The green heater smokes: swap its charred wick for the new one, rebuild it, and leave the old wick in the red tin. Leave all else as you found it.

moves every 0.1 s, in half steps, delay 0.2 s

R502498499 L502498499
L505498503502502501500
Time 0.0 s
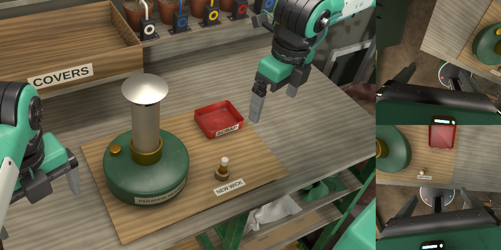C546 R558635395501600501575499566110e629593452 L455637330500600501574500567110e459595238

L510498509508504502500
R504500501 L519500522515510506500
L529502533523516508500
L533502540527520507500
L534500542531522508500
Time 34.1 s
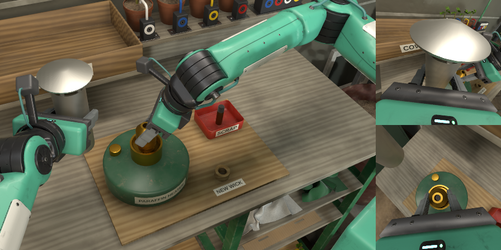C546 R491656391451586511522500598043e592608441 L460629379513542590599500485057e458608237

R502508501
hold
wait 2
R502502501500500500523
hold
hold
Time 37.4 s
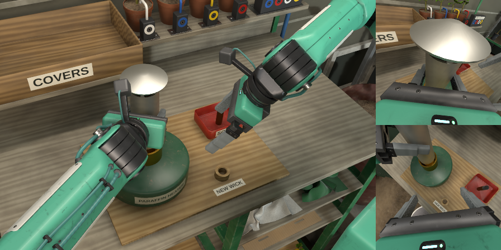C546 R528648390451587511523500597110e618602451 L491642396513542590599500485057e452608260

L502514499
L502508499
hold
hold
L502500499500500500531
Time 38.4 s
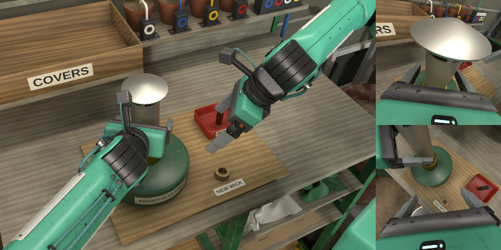C546 R528648390451587511523500597110e618602451 L491648395513542590599500485088e451612260

L502494494
L500490484
L498482462500500500508
L494470438
L492460421500500500507
L491456411
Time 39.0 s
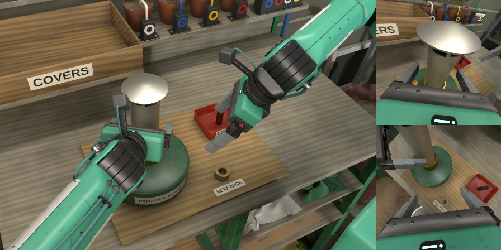C546 R528648390451587511523500597110e618602451 L491646391513542590599500485095e452610256

L491456411500500500506
L491458417
L495466434
L497478456
L500488477
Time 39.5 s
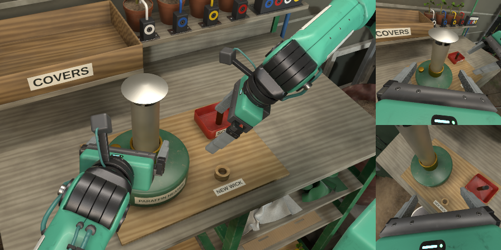C546 R528647389451587511523500597110e618602451 L487635368513542590599500486108e462609228

L502494492
hold
hold
hold
hold
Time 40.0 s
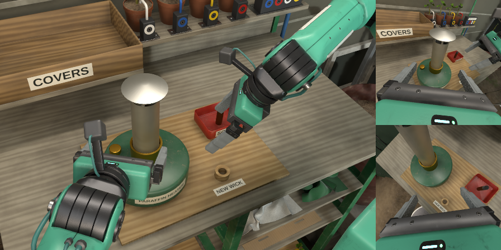C546 R528648390451587511523500597110e618602451 L487632362513542590599500486108e465612221

hold
hold
hold
hold
hold
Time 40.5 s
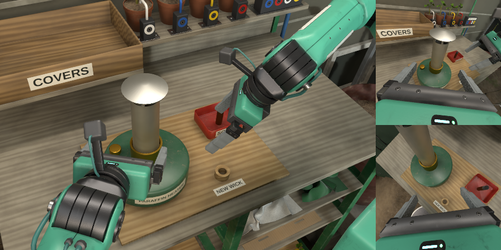C546 R528648390451587511523500597110e618602451 L487632362513542590599500486108e465612221

done
